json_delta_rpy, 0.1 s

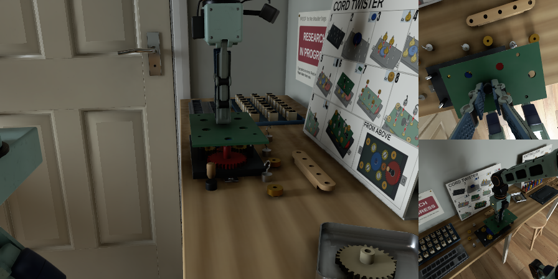R 474 51 105, 0 1 -100, -1 -100 -1, 16. Base. Camera 401 -610 261, 7 95 -30, 100 -8 -2

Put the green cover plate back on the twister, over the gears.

{"arm": {"position": {"x": 1.1, "y": 17.1, "z": -0.9}, "grip": 0.00}}
